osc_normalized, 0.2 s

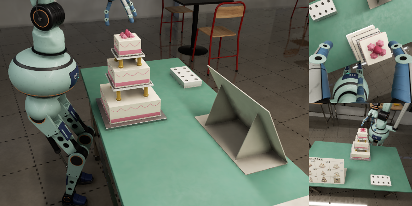R 349 -82 434, 25 -5 -97, -50 -86 -8, 142, tips 0 -80 147, 69 40 147, -69 40 147. Base. Camera 500 -1435 779, -1 87 -50, 100 2 1

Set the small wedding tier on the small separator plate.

[-0.192, 0.200, 0.071, -0.013, -0.128, -0.234, -1.00, 0.000, 0.000, 0.000, 0.000, 0.000, 0.000, 0.000, 0.000, 0.000, 0.000, 0.000, 0.000]
